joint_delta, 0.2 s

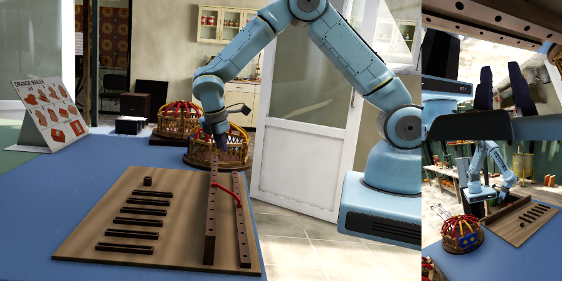R joints -10 40 10 100 -41 70 -41, 525 89 149, -21 -30 -93, 81 -59 1, 20. Torso joints 573. Base. Camera 188 1093 393, 35 -91 -21, -93 -37 7

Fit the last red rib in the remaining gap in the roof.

R458512510502559512631500 T501 B500500500
